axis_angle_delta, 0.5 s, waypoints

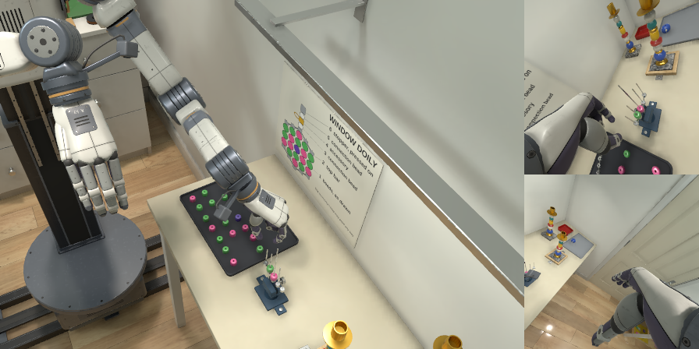R 618 91 494, 0 0 -100, 100 0 0, 96, tips 15 -12 123, 21 106 124, 4 106 125, -13 107 122, -28 104 102. L 634 402 152, 0 0 -100, -66 -75 0, 12, tips 15 -27 125, 15 -66 126, 6 -43 69, -10 -40 62, -22 -40 55. Camera 1181 33 1095, -57 35 -74, 47 88 6

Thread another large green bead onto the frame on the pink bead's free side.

right position: 0.0 0.0 0.0
left position: -5.6 1.7 -10.0; rotation: 0.00 -0.01 1.00 11.9; gripper: 1.3; thumb: 0.0 0.0 0.0; index: 0.0 0.0 0.0; middle: 0.0 -0.1 0.5; ring: 0.0 0.0 0.3; little: 0.1 0.1 0.3
